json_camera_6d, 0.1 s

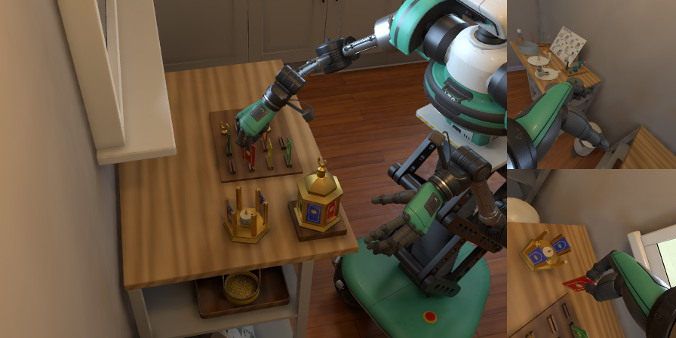R -13 -69 1617, -21 53 82, -74 46 -49, 0, tips 15 38 124, 23 51 126, 6 53 125, -10 42 57, -22 41 52. L 246 104 1192, -79 29 54, 25 -65 71, 96, tips 15 12 123, 21 -106 124, 4 -106 125, -13 -107 122, -28 -104 102. Base. Camera 1298, -1 -72 -70
{"right": {"position": [-0.013, -0.069, 1.617], "rotation": [0.636, 0.713, -0.295, -0.742, 0.460, -0.488], "gripper": 0.000, "thumb": [0.015, 0.038, 0.124], "index": [0.023, 0.051, 0.126], "middle": [0.006, 0.053, 0.125], "ring": [-0.010, 0.042, 0.057], "little": [-0.022, 0.041, 0.052]}, "left": {"position": [0.246, 0.104, 1.192], "rotation": [-0.560, -0.699, -0.445, 0.249, -0.655, 0.714], "gripper": 0.096, "thumb": [0.015, 0.012, 0.123], "index": [0.021, -0.106, 0.124], "middle": [0.004, -0.106, 0.125], "ring": [-0.013, -0.107, 0.122], "little": [-0.028, -0.104, 0.102]}, "base": [0.000, 0.000, 0.000]}

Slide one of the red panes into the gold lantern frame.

{"right": {"position": [-0.016, -0.032, 1.570], "rotation": [0.783, 0.609, -0.131, -0.542, 0.564, -0.623], "gripper": 0.000, "thumb": [0.016, 0.048, 0.120], "index": [0.022, 0.046, 0.124], "middle": [0.006, 0.048, 0.123], "ring": [-0.010, 0.043, 0.056], "little": [-0.021, 0.041, 0.051]}, "left": {"position": [0.246, 0.104, 1.192], "rotation": [-0.559, -0.699, -0.446, 0.250, -0.655, 0.713], "gripper": 0.096, "thumb": [0.015, 0.012, 0.123], "index": [0.021, -0.106, 0.124], "middle": [0.004, -0.106, 0.125], "ring": [-0.013, -0.107, 0.122], "little": [-0.028, -0.104, 0.102]}, "base": [0.000, 0.000, 0.000]}
